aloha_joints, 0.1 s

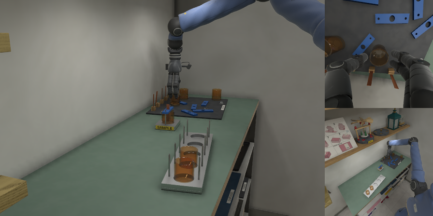R joints 19 121 -60 79 -58 36 19, 251 -1074 76, -1 1 -100, 66 75 0, 61, tips 0 -42 177, 15 41 178, -15 41 178. Torso joints 530. Base. Camera 1081 323 415, -46 -85 -25, -88 47 0
[0.331, 2.111, -1.052, 1.372, -1.011, 0.625, 0.338, 0.40, 0.000, -0.042, 0.177, 0.015, 0.041, 0.178, -0.015, 0.041, 0.178, 0.530, 0.000, 0.000, 0.000]

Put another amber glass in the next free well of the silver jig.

[0.337, 2.106, -1.059, 1.378, -1.003, 0.612, 0.343, 0.39, 0.000, -0.041, 0.177, 0.015, 0.039, 0.178, -0.015, 0.040, 0.178, 0.530, 0.000, 0.000, 0.000]
